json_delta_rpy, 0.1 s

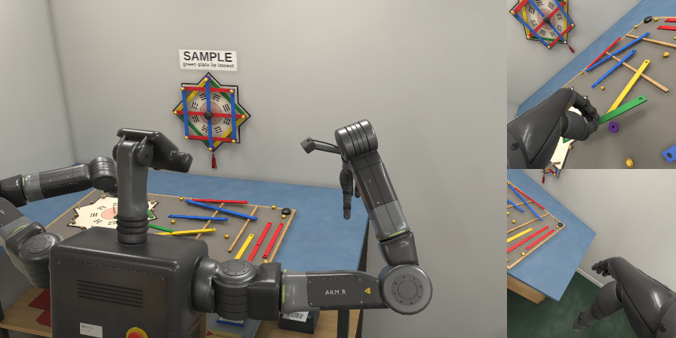R 365 -413 277, 0 0 -100, 100 0 0, 96, tips 15 -12 123, 21 106 124, 4 106 125, -13 107 122, -28 104 102. L 508 227 80, 2 -5 -100, -100 8 -2, 0, tips 15 -41 123, 23 -51 124, 6 -56 125, -10 -43 56, -22 -42 51. Base. Camera -782 -524 853, 88 26 -39, 28 -96 -3

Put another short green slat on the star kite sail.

{"right": {"position": {"x": 0.2, "y": 0.3, "z": 0.0}}, "left": {"position": {"x": 6.1, "y": 23.1, "z": -0.2}, "rotation": {"roll": -0.9, "pitch": -0.1, "yaw": -3.7}}}
